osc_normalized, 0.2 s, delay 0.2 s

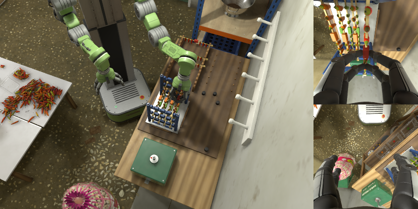R 440 -127 255, 0 0 -100, 0 100 0, 126, tips 18 -74 147, 18 74 147, -18 74 147, -18 -74 147. L 655 191 245, 23 -22 -95, 70 72 0, 8, tips 18 12 146, 18 -12 146, -18 -7 144, -18 5 144. Base. Camera 1180 -143 1373, -42 17 -89, 38 92 -1

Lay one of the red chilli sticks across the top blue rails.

[0.000, 0.000, 0.000, 0.000, 0.000, 0.000, -1.00, 0.000, 0.000, 0.000, 0.000, 0.000, 0.000, 0.000, 0.000, 0.000, 0.000, 0.000, 0.000, 0.000, 0.000, 0.000, 0.000, 0.000, 0.000, 1.00, 0.000, 0.006, 0.000, 0.000, 0.000, 0.000, 0.000, 0.000, 0.000, 0.000, 0.000, 0.000, 0.000, 0.000, 0.000]
